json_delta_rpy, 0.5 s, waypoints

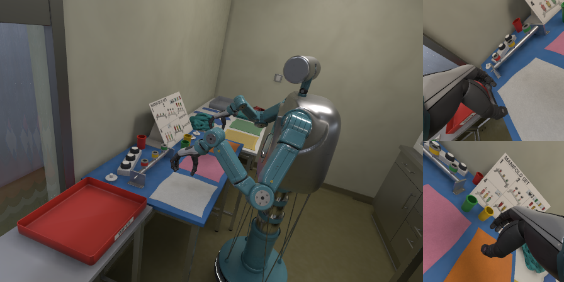R 448 -176 165, 0 0 -100, 100 -2 0, 46, tips 16 19 124, 21 78 125, 4 81 125. L 434 360 161, 0 0 -100, -100 1 0, 57, tips 15 -12 124, 21 -83 125, 4 -84 125. Base. Camera 148 1208 724, 20 -89 -41, -94 -30 17

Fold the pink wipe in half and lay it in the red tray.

{"right": {"position": {"x": -15.1, "y": 56.1, "z": -76.4}, "rotation": {"roll": -0.1, "pitch": 0.1, "yaw": -1.6}, "grip": 0.60, "thumb": {"thumb_x": -0.9, "thumb_y": -8.0, "thumb_z": 0.0}, "index": {"index_x": 0.0, "index_y": 5.2, "index_z": -0.1}, "middle": {"middle_x": 0.0, "middle_y": 2.1, "middle_z": -0.1}}, "left": {"position": {"x": 6.4, "y": -184.5, "z": -61.8}, "rotation": {"roll": -0.1, "pitch": -0.4, "yaw": -1.3}, "grip": 0.60, "thumb": {"thumb_x": 0.0, "thumb_y": 1.1, "thumb_z": 0.0}, "index": {"index_x": 0.1, "index_y": -0.6, "index_z": 0.0}, "middle": {"middle_x": 0.0, "middle_y": 1.1, "middle_z": 0.0}}, "base": {"forward": 0.1, "left": 0.1, "turn_left": 0.0}}
